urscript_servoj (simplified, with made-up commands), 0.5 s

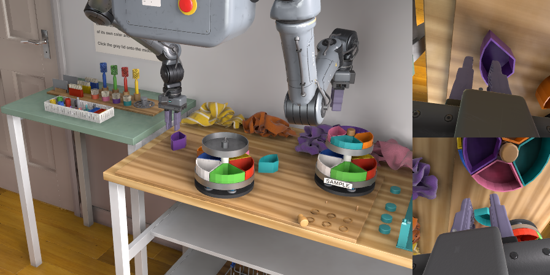R joints 9 6 -3 101 18 -111 52, 470 -276 259, 0 0 -100, -92 -40 0, 24. L joints 52 44 -93 77 -54 -19 121, 424 309 83, -1 0 -100, 5 -100 0, 24. Torso joints 757. Base. Camera -1079 -630 830, 81 43 -41, 47 -88 1
right: servoj([0.1578, 0.1000, -0.0597, 1.7710, 0.3070, -1.9409, 0.9130])
right: rq_move(189)
left: servoj([0.9067, 0.7698, -1.6302, 1.3468, -0.9403, -0.3303, 2.1055])
left: rq_move(191)
set_torso([0.757])
set_base([0.000, 0.000, 0.0000])

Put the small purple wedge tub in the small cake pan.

left: servoj([0.8956, 0.7526, -1.6335, 1.3128, -0.9216, -0.3254, 2.0867])
